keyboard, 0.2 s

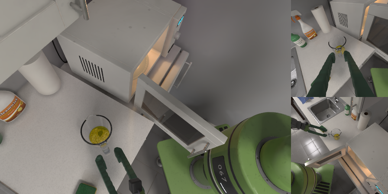R -46 635 72, -38 68 63, 89 10 44, 42. Camera 1678, 11 89 44, 99 -12 0

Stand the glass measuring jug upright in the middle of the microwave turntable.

> f14 s6 i5 q2 l2
